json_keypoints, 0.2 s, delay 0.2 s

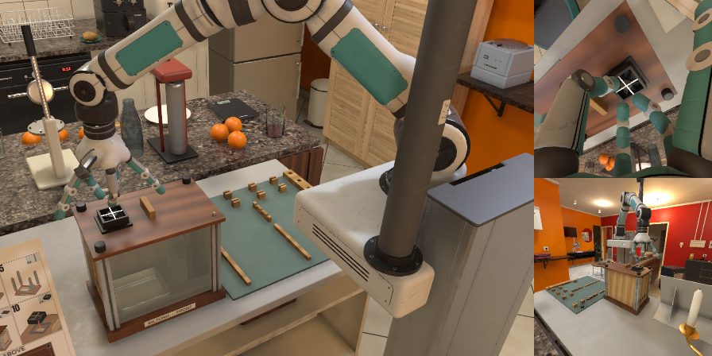R 458 482 344, 2 1 -100, 100 -3 2, 26, tips 0 -21 146, 104 -34 137, 12 17 146, -12 17 146, -103 -33 138. Base. Camera -428 679 935, 70 -47 -53, -53 -84 5
{"arm": {"points": [456.3, 480.7, 464.1, 435.5, 482.3, 343.7, 481.0, 480.9, 344.4], "thumb": [0.0, -20.9, 145.9], "index": [103.7, -33.6, 136.7], "middle": [12.4, 16.8, 146.1], "ring": [-12.1, 16.7, 145.9], "little": [-103.0, -33.3, 137.6]}, "base": [0.0, 0.0, 0.000]}

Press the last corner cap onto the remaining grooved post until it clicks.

{"arm": {"points": [532.6, 419.4, 462.6, 512.3, 421.5, 342.0, 559.2, 420.1, 343.2], "thumb": [0.0, -21.4, 146.0], "index": [111.7, -36.6, 129.7], "middle": [12.4, 17.6, 146.9], "ring": [-12.4, 17.0, 146.1], "little": [-112.0, -36.9, 129.0]}}
